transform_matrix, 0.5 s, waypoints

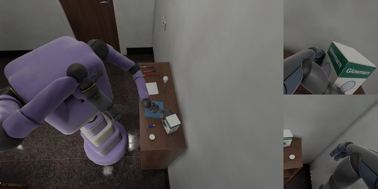R 413 29 1462, 0 0 -100, 100 0 0, 83, tips 17 -11 104, 26 92 107, 7 92 107. L 590 324 1109, 83 -37 -41, -39 -92 2, 65, tips 17 -2 106, 26 -82 107, 7 -82 107. Camera 714 -84 2015, -38 41 -83, 73 68 0
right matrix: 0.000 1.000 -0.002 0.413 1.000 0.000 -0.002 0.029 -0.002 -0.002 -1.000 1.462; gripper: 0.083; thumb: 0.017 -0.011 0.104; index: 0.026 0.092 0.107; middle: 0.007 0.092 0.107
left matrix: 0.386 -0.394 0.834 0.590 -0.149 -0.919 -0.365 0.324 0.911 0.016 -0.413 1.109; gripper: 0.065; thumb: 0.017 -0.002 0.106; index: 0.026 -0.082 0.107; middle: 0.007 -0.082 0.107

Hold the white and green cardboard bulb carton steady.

right matrix: 0.000 1.000 -0.002 0.413 1.000 0.000 -0.001 0.029 -0.001 -0.002 -1.000 1.462
left matrix: 0.387 -0.396 0.833 0.568 -0.149 -0.918 -0.367 0.270 0.910 0.018 -0.415 1.156; gripper: 0.050; thumb: 0.017 -0.016 0.106; index: 0.026 -0.069 0.106; middle: 0.007 -0.074 0.107
